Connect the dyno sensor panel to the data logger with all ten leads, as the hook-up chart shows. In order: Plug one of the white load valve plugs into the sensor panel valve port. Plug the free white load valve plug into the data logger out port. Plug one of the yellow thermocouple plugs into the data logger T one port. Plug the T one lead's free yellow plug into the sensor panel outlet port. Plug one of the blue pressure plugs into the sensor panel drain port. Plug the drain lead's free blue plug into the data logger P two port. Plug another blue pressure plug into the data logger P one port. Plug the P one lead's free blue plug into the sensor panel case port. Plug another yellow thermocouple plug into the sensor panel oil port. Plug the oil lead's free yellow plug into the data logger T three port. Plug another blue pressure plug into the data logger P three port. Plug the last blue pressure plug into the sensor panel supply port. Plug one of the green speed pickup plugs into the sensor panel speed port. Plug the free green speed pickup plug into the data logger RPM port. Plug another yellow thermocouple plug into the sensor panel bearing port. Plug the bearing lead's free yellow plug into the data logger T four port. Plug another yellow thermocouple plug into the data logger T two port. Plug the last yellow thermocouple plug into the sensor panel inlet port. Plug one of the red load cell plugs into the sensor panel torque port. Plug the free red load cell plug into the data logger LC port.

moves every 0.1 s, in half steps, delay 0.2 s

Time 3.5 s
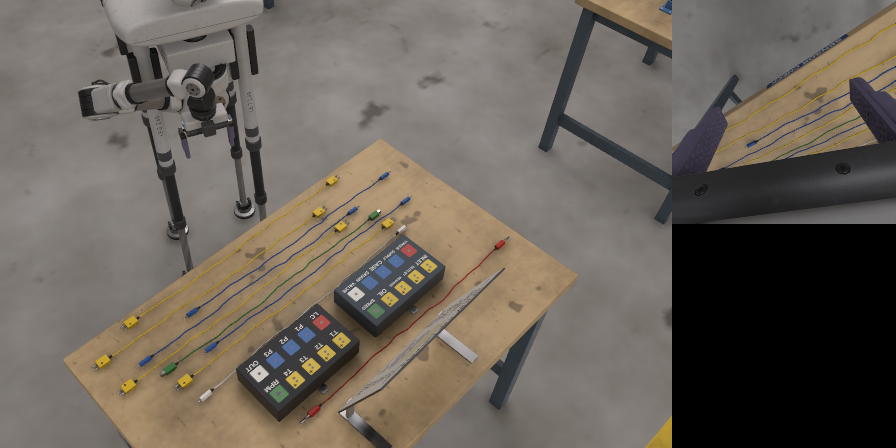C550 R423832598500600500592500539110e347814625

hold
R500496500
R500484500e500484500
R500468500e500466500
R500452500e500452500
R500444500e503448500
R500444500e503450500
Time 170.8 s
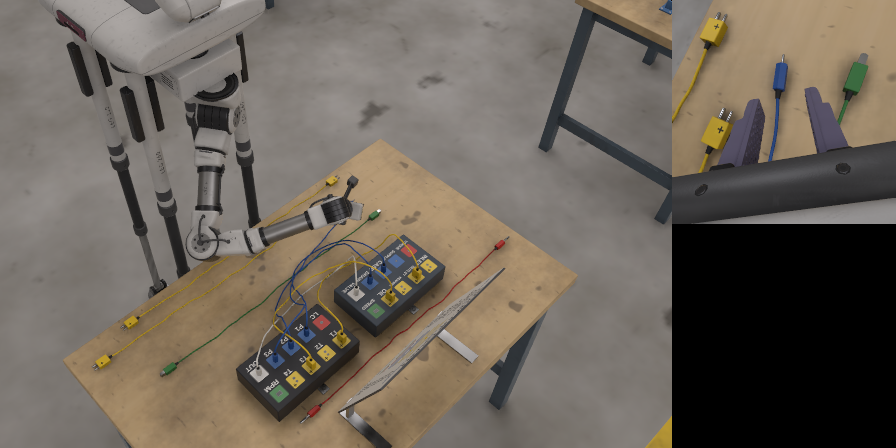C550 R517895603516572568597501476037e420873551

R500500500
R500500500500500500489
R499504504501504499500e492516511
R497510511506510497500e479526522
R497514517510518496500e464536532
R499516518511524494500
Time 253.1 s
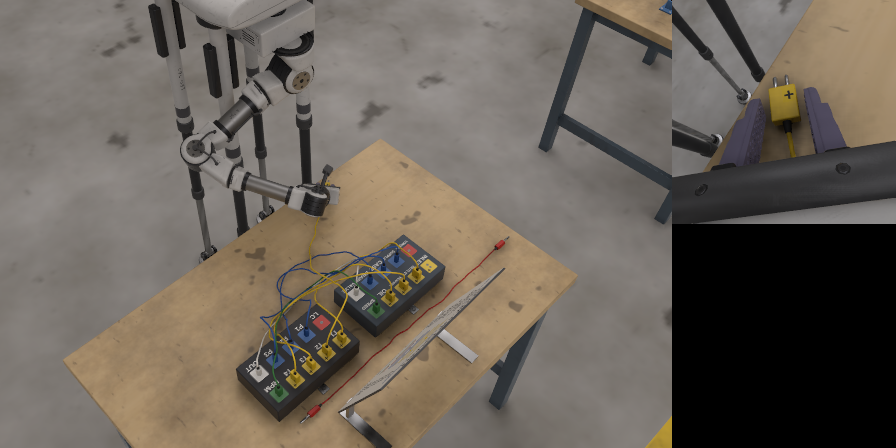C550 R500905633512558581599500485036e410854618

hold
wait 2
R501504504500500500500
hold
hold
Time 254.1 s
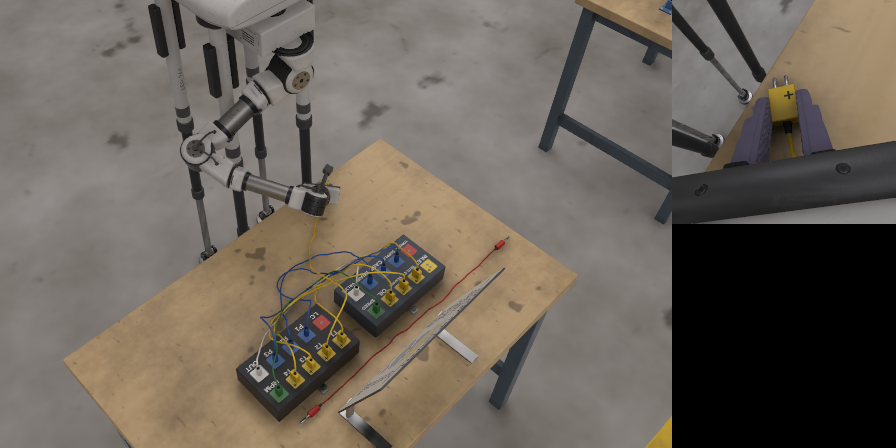C550 R500905634512558581599501485023e410853618

R526430447497500503500
R543426433489500511500
R553426423481502520500
R561430417472504526500
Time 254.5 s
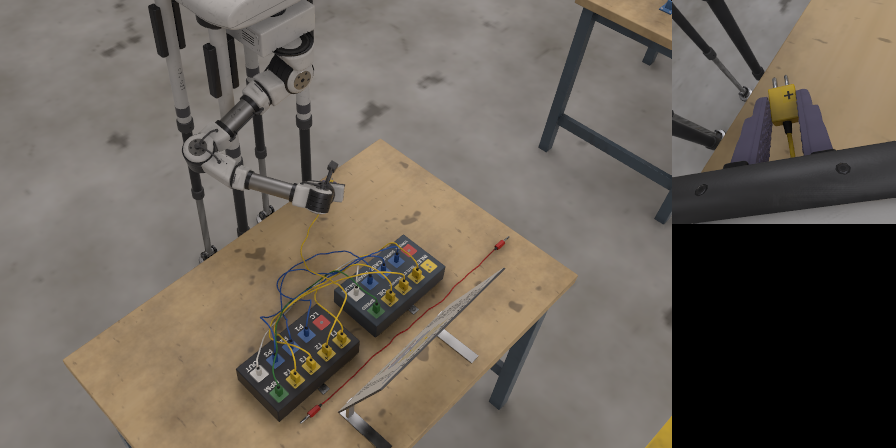C550 R504893625511559580599502485023e413849612

R562436416467506529500
R565442416462506530500
R568448415458508532500
R571452415457510530500
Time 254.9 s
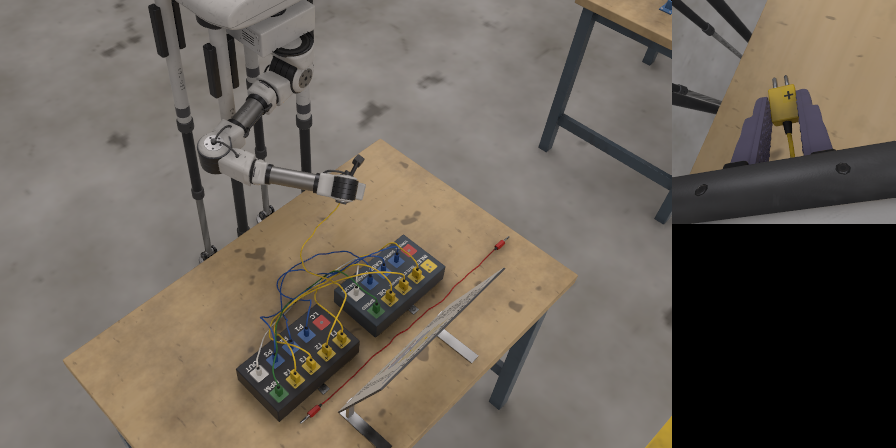C550 R515881610502573568597515482023e427833597

R571456415452512529500
R571460415451512528500
R571464415448514528500
R572466414448514525500
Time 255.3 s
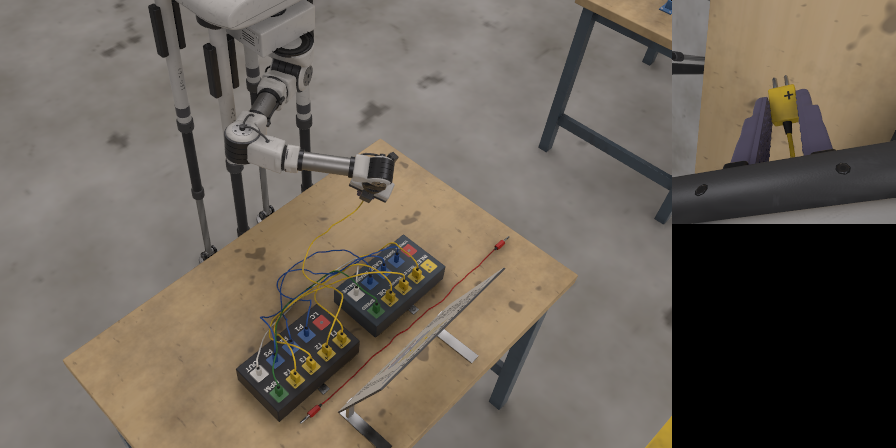C550 R530870591486590541590529467023e448814587

R574468413445514522500
R575470411445514519500
R578474411447514518500
R582478410448512514500
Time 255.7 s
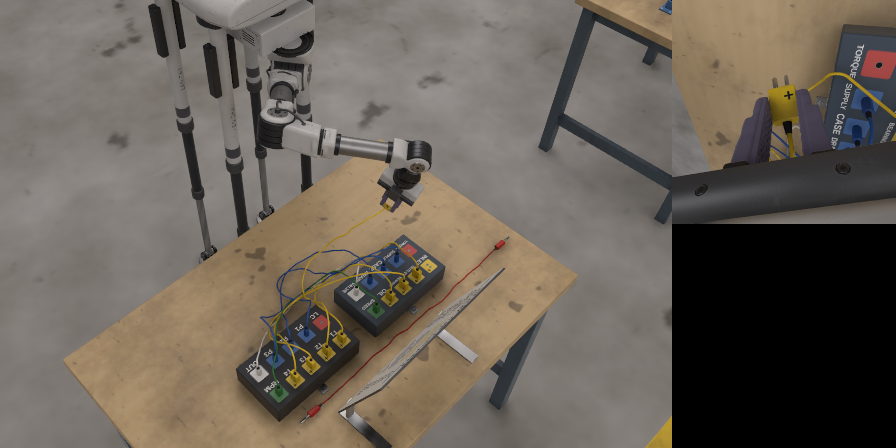C550 R543863576474596513582529450023e470800586

R588482410449510512500
R591490409449510509500
R593502412453510508500
R587528428462506505500
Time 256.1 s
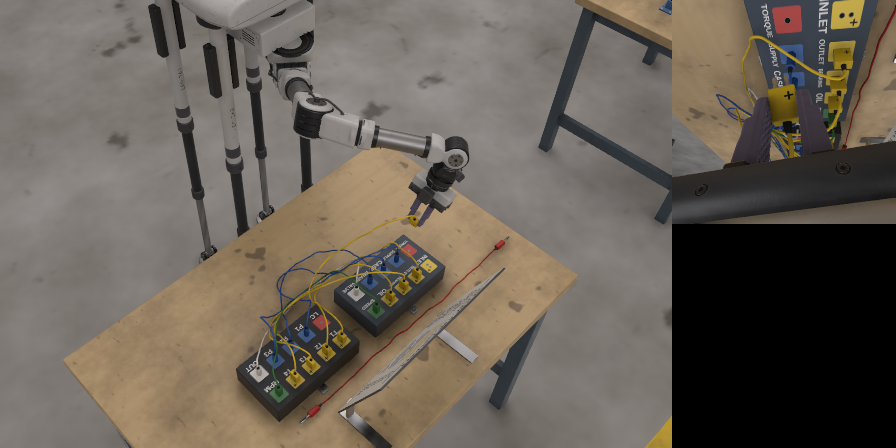C550 R560858558464592483574517435023e493794589

R574556446472504503500
R545578471
R517586488
R499582499
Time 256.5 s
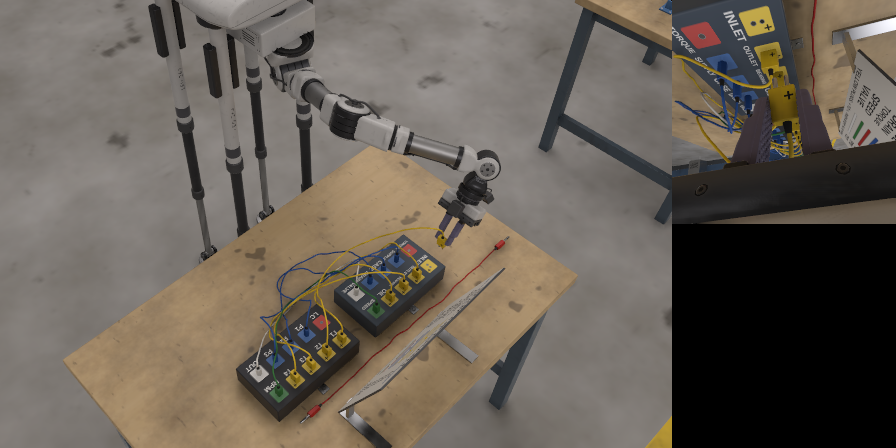C550 R579863544459582461570501428023e516801595

R492570503
R482554516500500500500
R472536526
R469518529
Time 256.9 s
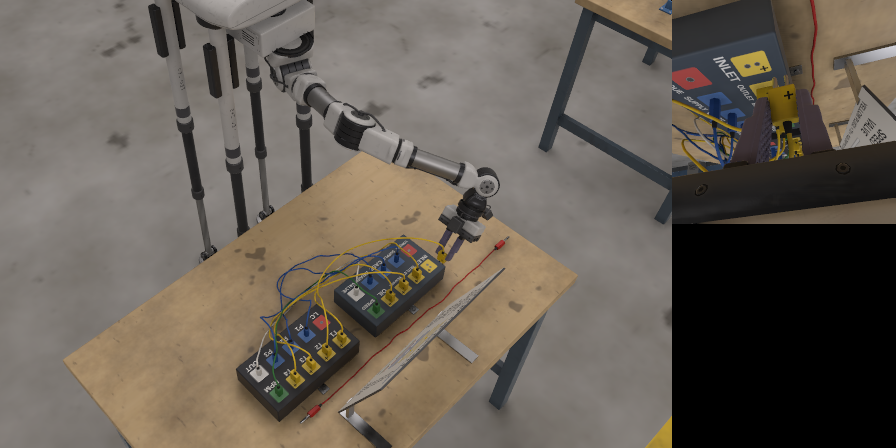C550 R579878544459582460570500429023e520810595

R475504523
R486498514
hold
hold
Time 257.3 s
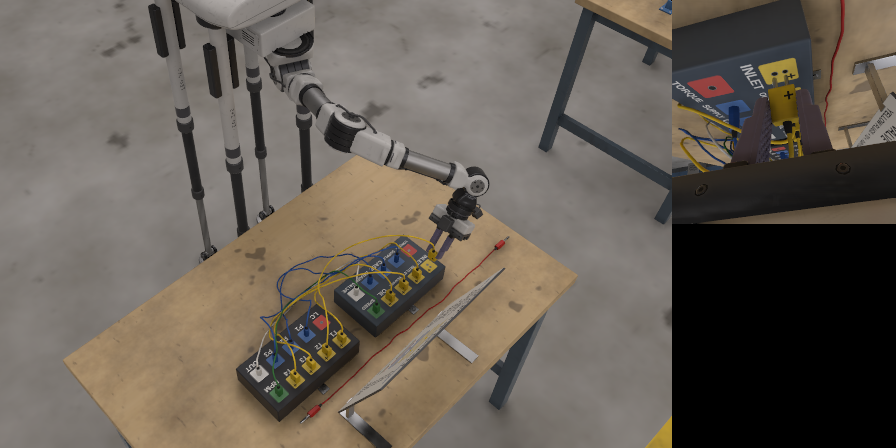C550 R574882549459582459570500429023e513809592

hold
R497506492499500501500
R493510485497502500500
R493514487
R496514493
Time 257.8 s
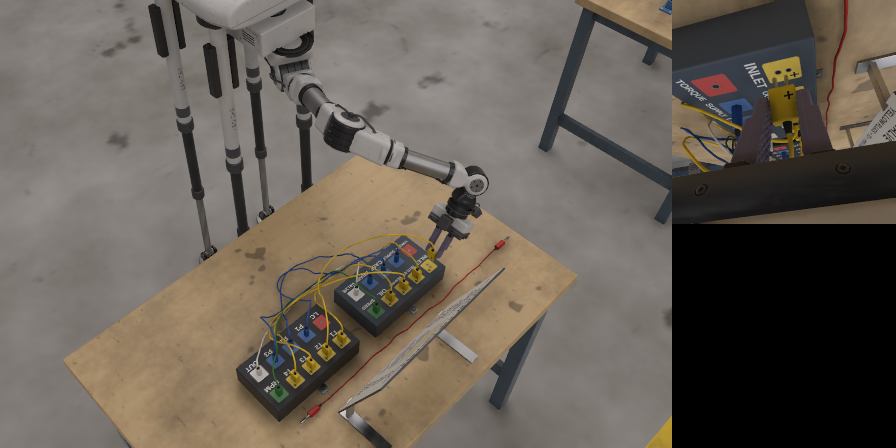C550 R574882549459582460570500429023e513808592

R499518499
R500522500
R500526500
R500528500
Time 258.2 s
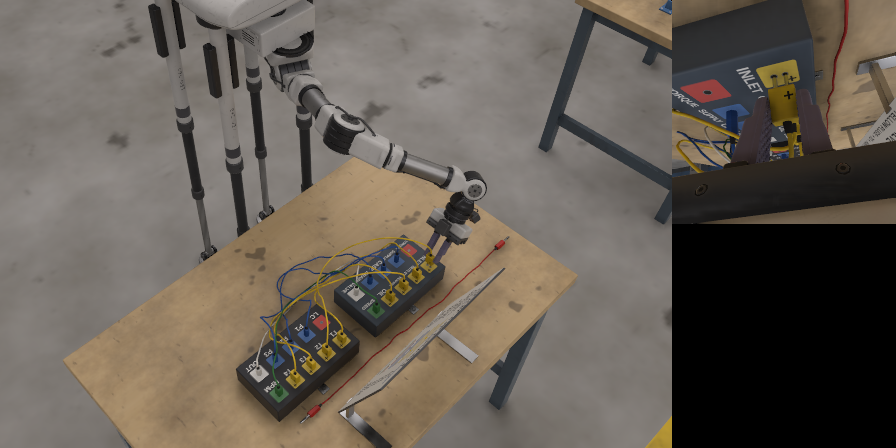C550 R572885547459581459569499428023e513810591

R500532500
R500536500
R500532500
R500526500
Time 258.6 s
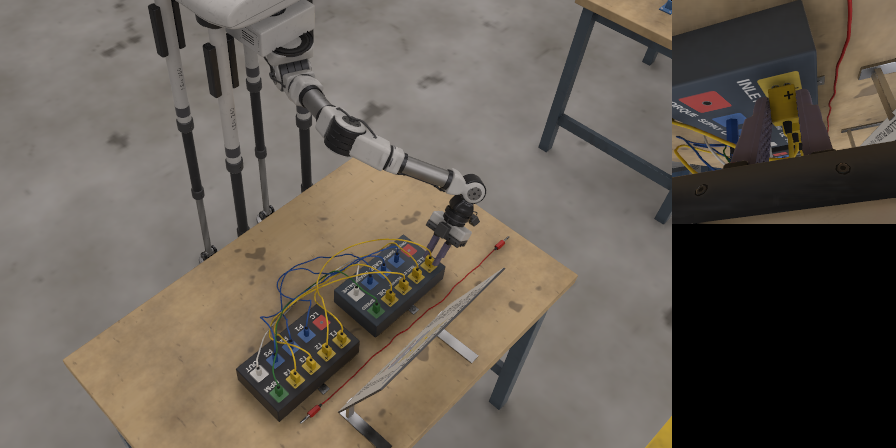C550 R572888547458581458569499428023e514812592

R500518500
R500508500
R500502500
R500498500
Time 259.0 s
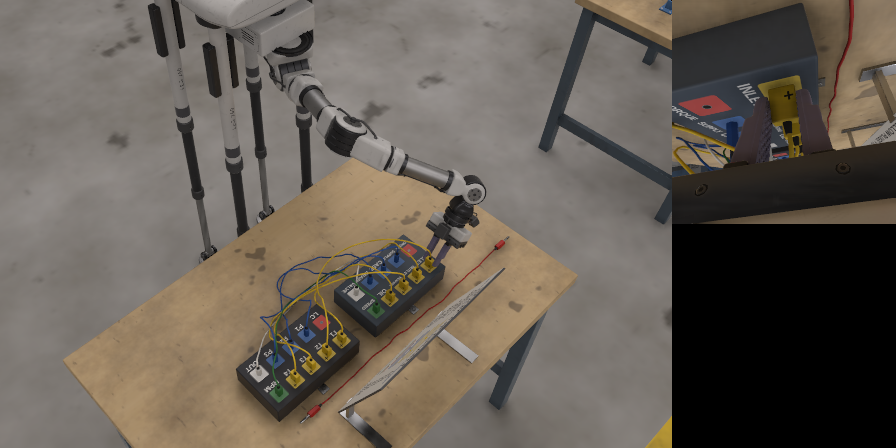C550 R572888547458580458569499428023e514813592

hold
hold
hold
R500498500500500500516
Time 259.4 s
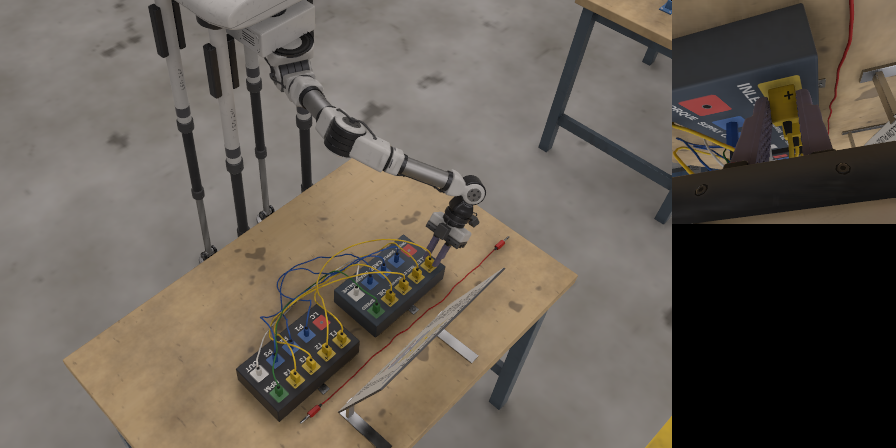C550 R572888547458581459569499428023e513812591

hold
hold
hold
hold
R500500500
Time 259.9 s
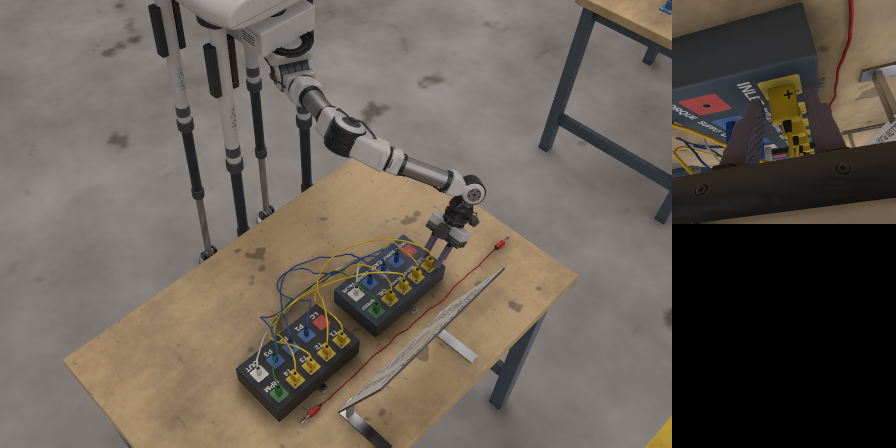C550 R572888547459581459569499428039e513812591

R501498501
R504484504
R510468510
R517448517
R523434522501500499500
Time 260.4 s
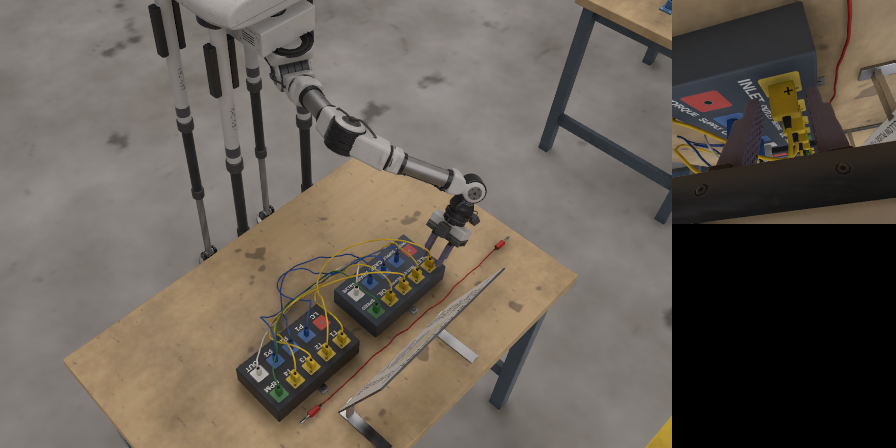C550 R573887547459581459569499428039e513811592

R537418528508498491500
R549414530518498481490
R567426531531500468500
R581452531542500460500
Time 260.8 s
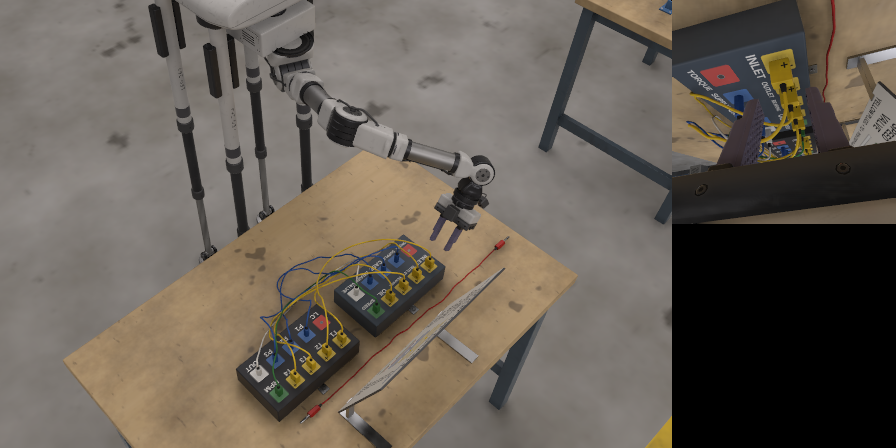C550 R578874551461583460570499428039e515805593

R591486530549500453500
R591514527550500448500
R582538524550500448500
R574550521550500448500
